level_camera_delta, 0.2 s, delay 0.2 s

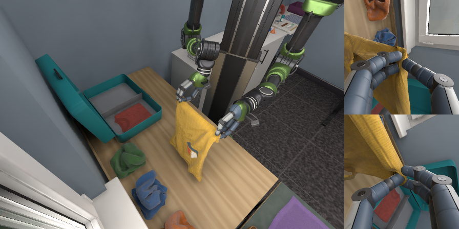R 59 568 560, -65 55 -52, -61 -79 -8, 0, tips 0 -5 141, 12 8 144, -12 6 144. L 199 569 384, -65 56 -52, -54 -82 -20, 0, tips 0 8 142, 12 -8 144, -12 -9 144. Base. Camera 942, 3 77 64, 100 -3 0

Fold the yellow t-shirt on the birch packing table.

R484428488482500524500t500523485i500480490m500483491 L485427487481500524500t500475484i500520489m500520490 B500500500
